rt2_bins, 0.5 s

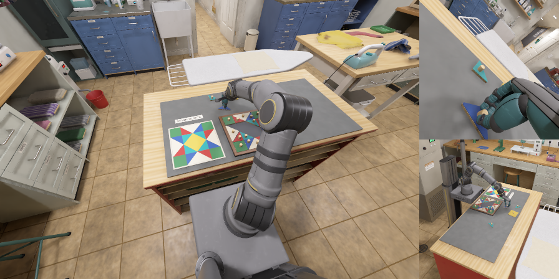R 595 -96 33, 3 0 -100, 99 -12 3, 8, tips 13 28 105, 18 48 106, 4 48 105. Base. Head -14 54. Camera 10 140 574, 56 -14 -81, -25 -97 0

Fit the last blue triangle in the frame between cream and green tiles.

0 103 127 157 128 128 110 255 128 128 128 128 128 128 128 128 128 128 128 128 128 128
